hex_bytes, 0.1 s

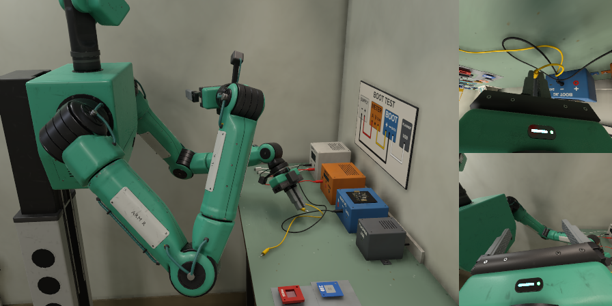R -51 211 1038, -37 7 93, 93 1 37, 110. L 228 644 1227, 46 74 -50, 75 -2 66, 9. Base. Camera 1530, -1 34 94, 100 2 0

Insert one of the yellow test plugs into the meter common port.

80080080080080080000083589D7DC75E7F6752FFF800800800
